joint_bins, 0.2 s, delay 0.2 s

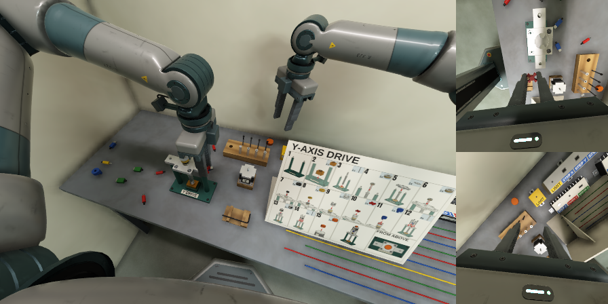R joints 100 27 -93 95 -81 90 -53, 625 -108 1006, 0 0 -100, -87 -50 0, 61. L joints 113 33 -104 137 -78 76 6, 397 119 992, -1 0 -100, 100 -7 -1, 24. Torso joints 677. Base. Head 9 50. Camera 132 12 1397, 63 10 -77, 15 -99 0

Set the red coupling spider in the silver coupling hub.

128 128 128 128 128 128 128 121 129 139 127 122 130 134 107 2 128 128 128 128 128 128
